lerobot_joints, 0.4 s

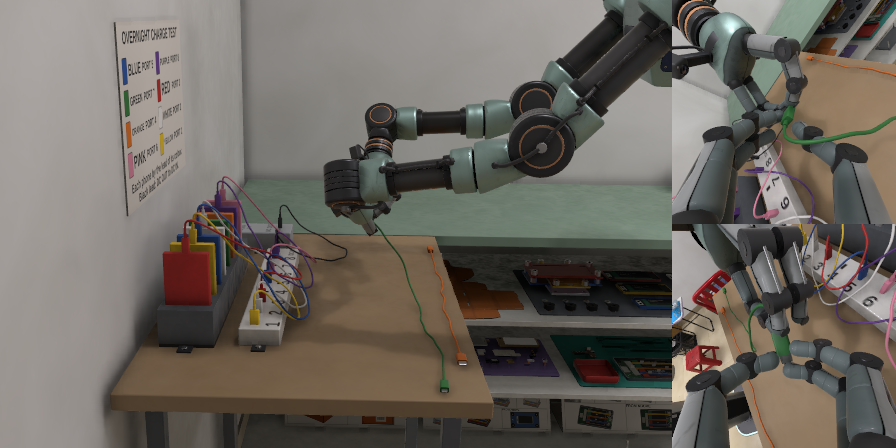R joints 36 -8 50 40 -86 27, 588 4 1004, -4 71 -70, 90 -28 -34, 6, tips 0 -13 130, 12 13 132, -12 6 129. L joints 35 0 45 64 -82 -61, 601 34 1020, 6 -89 -45, -62 32 -72, 16, tips 0 17 146, 12 -16 147, -12 -17 147. Torso joints 909. Base. Camera 324 1416 1398, 22 -94 -27, -97 -23 1
{"right_j1.pos": 36.2, "right_j2.pos": -7.7, "right_j3.pos": 49.8, "right_j4.pos": 39.6, "right_j5.pos": -86.0, "right_j6.pos": 27.0, "right_grip.pos": 5, "right_thumb_x.pos": 0.0, "right_thumb_y.pos": -13.3, "right_thumb_z.pos": 129.7, "right_index_x.pos": 11.5, "right_index_y.pos": 13.4, "right_index_z.pos": 131.7, "right_middle_x.pos": -11.5, "right_middle_y.pos": 5.8, "right_middle_z.pos": 128.8, "left_j1.pos": 34.7, "left_j2.pos": 0.5, "left_j3.pos": 45.4, "left_j4.pos": 64.5, "left_j5.pos": -82.2, "left_j6.pos": -60.9, "left_grip.pos": 13, "left_thumb_x.pos": 0.0, "left_thumb_y.pos": 17.2, "left_thumb_z.pos": 145.5, "left_index_x.pos": 11.5, "left_index_y.pos": -16.0, "left_index_z.pos": 146.7, "left_middle_x.pos": -11.5, "left_middle_y.pos": -16.5, "left_middle_z.pos": 146.6, "t1.pos": 908.5, "forward.pos": 0.0, "left.pos": 0.0, "turn_left.pos": 0.0}

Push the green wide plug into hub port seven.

{"right_j1.pos": 36.2, "right_j2.pos": -7.7, "right_j3.pos": 49.8, "right_j4.pos": 39.6, "right_j5.pos": -86.0, "right_j6.pos": 27.1, "right_grip.pos": 0, "right_thumb_x.pos": 0.0, "right_thumb_y.pos": -4.7, "right_thumb_z.pos": 124.5, "right_index_x.pos": 11.5, "right_index_y.pos": 1.3, "right_index_z.pos": 124.5, "right_middle_x.pos": -11.5, "right_middle_y.pos": 4.8, "right_middle_z.pos": 128.6, "left_j1.pos": 34.6, "left_j2.pos": 0.0, "left_j3.pos": 45.1, "left_j4.pos": 64.1, "left_j5.pos": -81.8, "left_j6.pos": -61.2, "left_grip.pos": 1, "left_thumb_x.pos": 0.0, "left_thumb_y.pos": 9.0, "left_thumb_z.pos": 145.5, "left_index_x.pos": 11.5, "left_index_y.pos": -7.9, "left_index_z.pos": 146.8, "left_middle_x.pos": -11.5, "left_middle_y.pos": -8.5, "left_middle_z.pos": 146.6, "t1.pos": 908.5, "forward.pos": 0.1, "left.pos": -0.1, "turn_left.pos": 0.0}
